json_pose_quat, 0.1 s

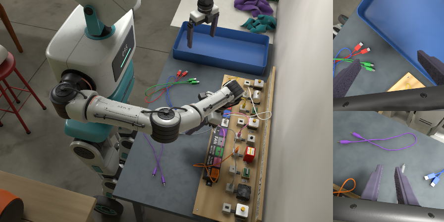R 406 -60 126, -50 -16 -85, -30 95 -1, 28. L 359 419 178, 0 1 -100, 65 76 0, 128. Base. Camera 485 -726 1124, -15 58 -80, 97 26 1
{"right": {"position": [0.406, -0.060, 0.126], "rotation": [0.272, 0.144, -0.950, 0.044], "gripper": 0.028}, "left": {"position": [0.359, 0.419, 0.178], "rotation": [0.001, -0.343, -0.939, -0.003], "gripper": 0.128}, "base": [0.000, 0.000, 0.000]}

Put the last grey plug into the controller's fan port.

{"right": {"position": [0.379, -0.034, 0.082], "rotation": [0.355, 0.116, -0.926, 0.046]}, "left": {"position": [0.360, 0.419, 0.177], "rotation": [0.000, -0.343, -0.939, -0.002]}}
